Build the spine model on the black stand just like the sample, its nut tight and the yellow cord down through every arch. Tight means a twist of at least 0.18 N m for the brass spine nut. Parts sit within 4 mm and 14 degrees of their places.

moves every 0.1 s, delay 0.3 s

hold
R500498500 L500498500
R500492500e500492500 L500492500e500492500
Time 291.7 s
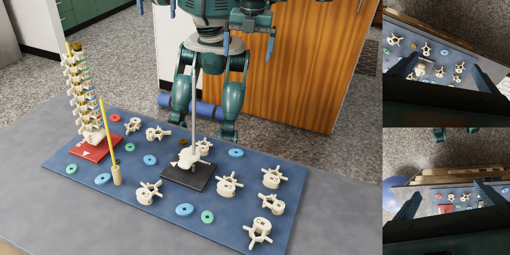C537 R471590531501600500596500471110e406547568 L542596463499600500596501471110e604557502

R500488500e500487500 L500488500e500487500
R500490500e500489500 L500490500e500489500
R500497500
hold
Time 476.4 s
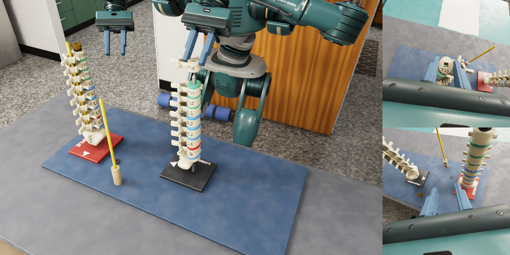C537 R444599472503569428400500496035e404568576 L503579415468570436411500545029e589562431

L500512500
L500512500
L500512500
L500508500
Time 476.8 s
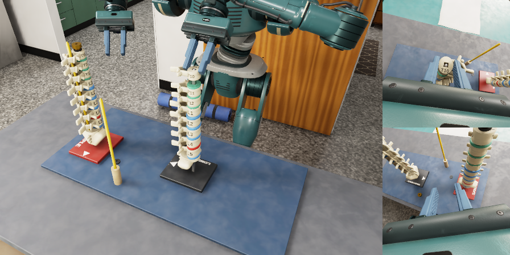C537 R444599472503569428400500496035e404568576 L503584415468570436411500545029e590565430

hold
L500501500
hold
R500502498 L500501500500500500510
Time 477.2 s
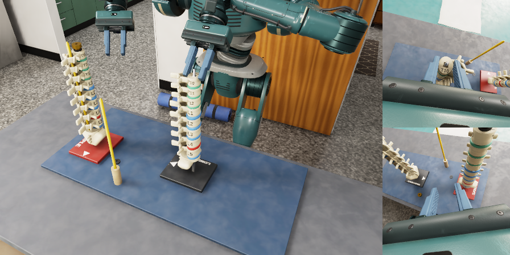C537 R444599472503569428400500496035e404568576 L503587415468569435411500545029e590566430

R500509488500505500500 L500501500500500500508
R501518477500512500500 L501499501
R502527469500516500500 L505489509
R502531466500518500500 L510480518501501500500
R502533468500519500500 L516481522500503500500
R502534469499519500500 L522490518500505500500
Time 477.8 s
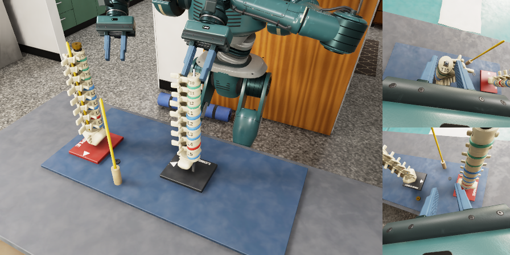C537 R444605465495570428400500507035e403566562 L503587416468569436411501545037e590565430

R502536470499519500500e512512444 L527510508500510500500
R501538471500519500500 L528530497501515500503e556522514
R500539473500519501500 L525542491501517500500e560525520
R498541475500519501500 L520546490500517500500
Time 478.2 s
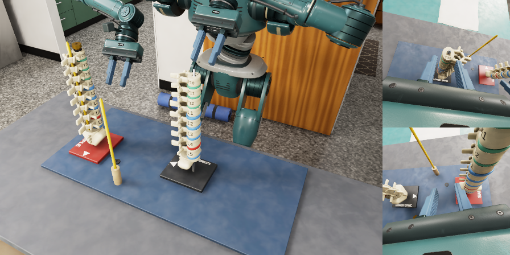C537 R445620451476570432406501534035e406570537 L511581424464569437414500550037e601565432

R496541477500519500500 L513548490500516500500
R494541478500518500500 L509549489500514500500
R492541479500518500500 L507550488500513500500
R491540481500518500500 L506549489500511500500
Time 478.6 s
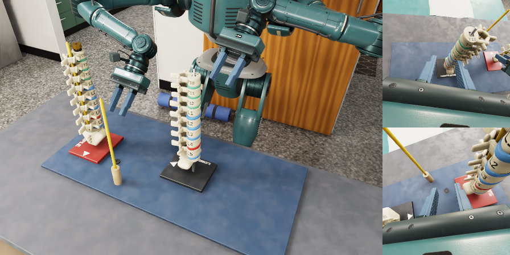C537 R445635441459570441418500557035e412577521 L520597421452570447426500568040e619574439

R491535484500516500500 L505542491500508500500
R492526488500512500500 L505532493500506500500
R494514494500507500500 L503517496
L501505499
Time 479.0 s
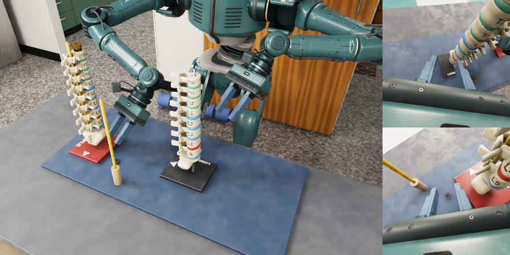C537 R442653432444570454436500577035e423589508 L523618416442570457441500581040e629582446

L500500500e501497500
R500500500 Le501497500
L500500500500500500500
hold
